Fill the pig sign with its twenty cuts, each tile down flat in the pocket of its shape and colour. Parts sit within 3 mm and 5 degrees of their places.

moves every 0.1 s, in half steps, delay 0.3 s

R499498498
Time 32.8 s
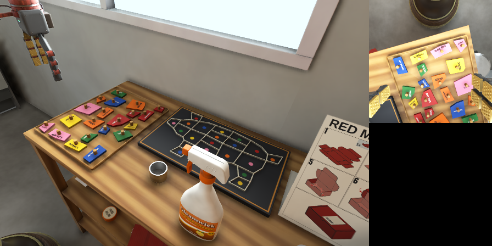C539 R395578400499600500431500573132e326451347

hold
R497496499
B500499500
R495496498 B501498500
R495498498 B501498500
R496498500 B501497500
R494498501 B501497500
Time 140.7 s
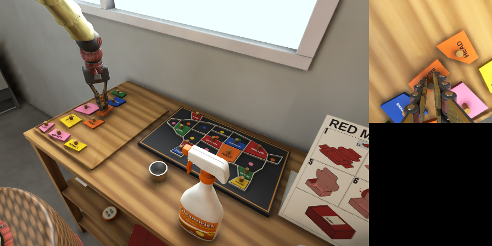C539 R414634440500600500411500455010e412496361

R614488466499544498500
R622498463499550498500
R622496463499552498500
R622496463500552500500
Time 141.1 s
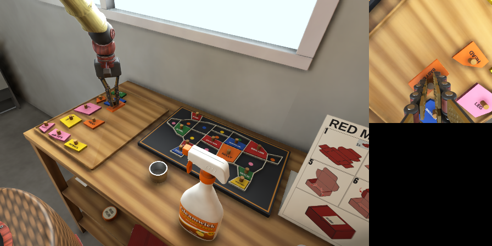C539 R431626436499600500404499474010e419489356

R622496463500552500500
R623496462499552498500
R622496463499552498500
R622496464499552498500
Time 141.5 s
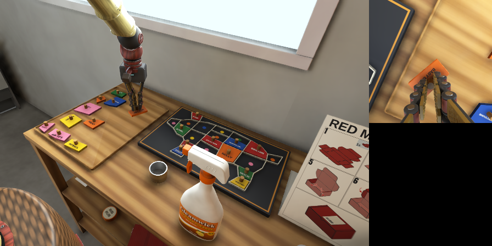C539 R457626429499600500401499511010e432488352

R622496464501552497500
R622496464501552497500
R622496463499552498500
R622496463500552500500
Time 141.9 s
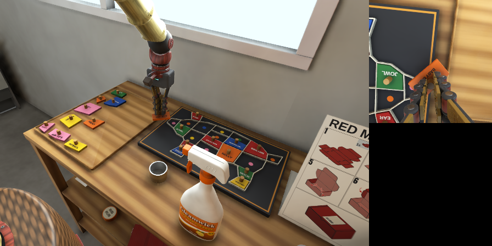C539 R482626422499600500412499547010e445490349

R622496463502552499500
R622496463501550497500
R617496462499548498500
R606502468499542498500
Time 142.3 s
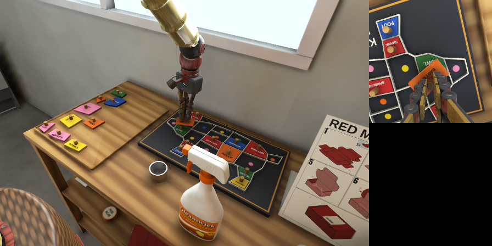C539 R508626415499600500436499576010e459494345

R589508473499534498500
R561520480501522497500
R536526487501512497500
R514526491
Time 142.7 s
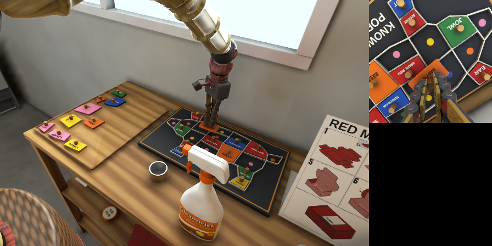C539 R532627409499600500464500593010e471500342

R503518496
R498510496
hold
hold
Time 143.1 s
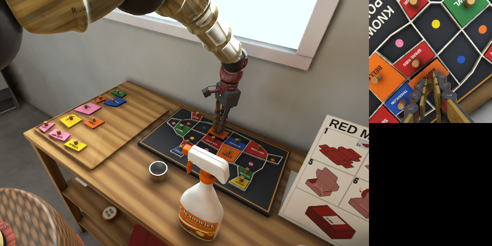C539 R539633407500600500471500596010e477507342

hold
R499498498501502502500
R499502498500506500500
R500506496500506500500
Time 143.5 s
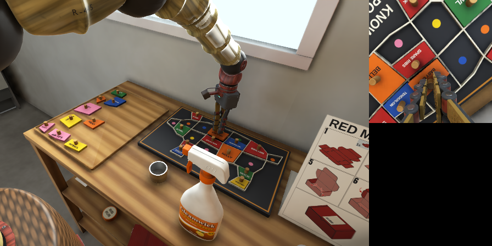C539 R539634407500600500471500596010e477507342

R498506496
R498508496
R499508498
R501508497
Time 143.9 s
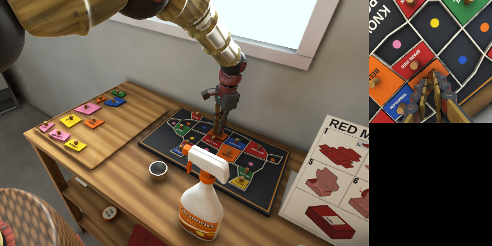C539 R539635407500600500474500597010e477508342

hold
hold
R500502496502500499524
R500500496
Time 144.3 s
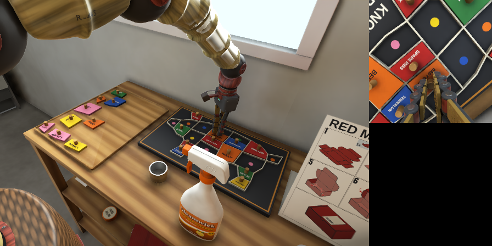C539 R539637407500600500474500597010e478510343

hold
hold
hold
hold
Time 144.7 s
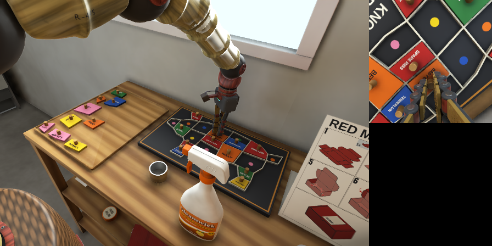C539 R539637407500600500474500597011e478510343

hold
hold
R499496498
hold
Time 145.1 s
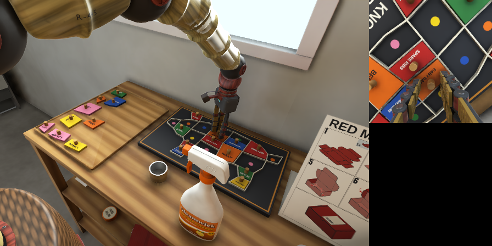C539 R539637407500600500474500597034e478509342

hold
R499494498
R498492496
R498484496
R498478496
R493468499
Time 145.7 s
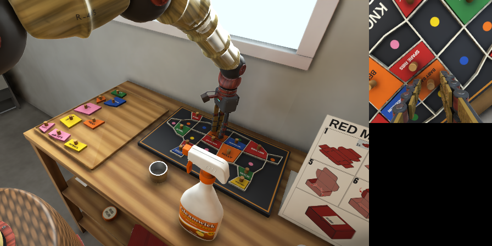C539 R539637407500600500474500597034e478509342

R482464500
R457468503500498500500
R429480505498496501500
R400490512498492501500
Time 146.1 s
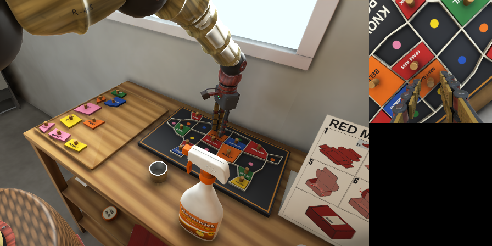C539 R538634407500600500474500597034e477507342

R381494514500488500500
R370496515500486500500
R370496515501486502500
R370498515501486502500
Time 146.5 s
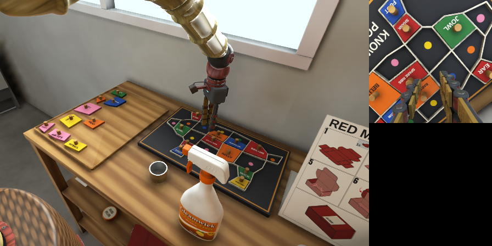C539 R525630408500600500471500596034e469499342

R372496514501486502500
R369496513499486503500
R370496515499486503500
R368498516501486502500
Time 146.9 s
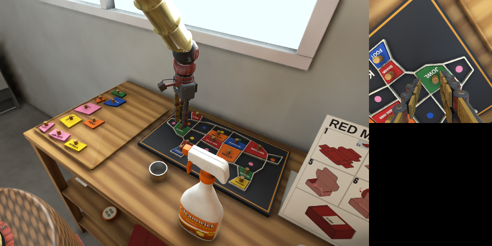C539 R498629412501600500462500592034e455491344

R368496516501486502500
R370496515501486502500
R370496515499484503500
R369498513499486503500
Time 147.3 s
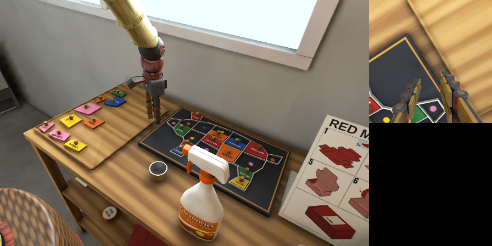C539 R470630415501600500453500588034e441486346

R370500515501486502500
R370504515501486502500
R373508516501486502500
R387514514501488502500
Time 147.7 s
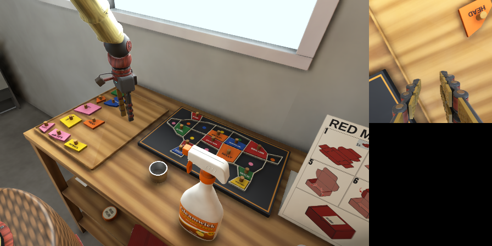C539 R443630418501600500444501583034e427484348

R408516510501492502500
R436512506501494502500
R461504503
R484500499
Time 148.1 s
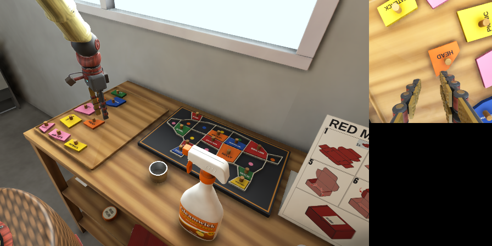C539 R417632422501600500436501577034e413485350

hold
hold
hold
R501518497501500502466
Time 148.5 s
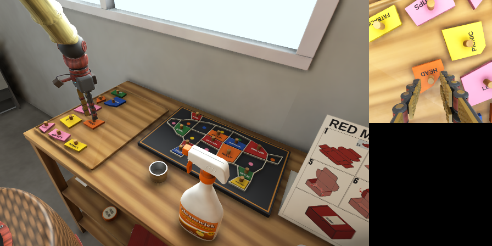C539 R407634423501600500434501575034e408487352

R501536497
R502532495
hold
hold
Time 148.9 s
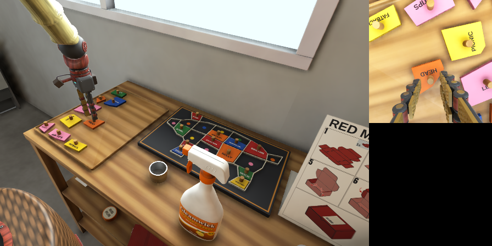C539 R407635423500600500434500575034e408487352

hold
hold
hold
hold
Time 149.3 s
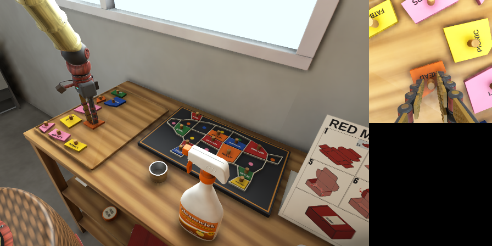C539 R408640423500600500434500575019e409490354

hold
R499484498
R501468497
R510450498
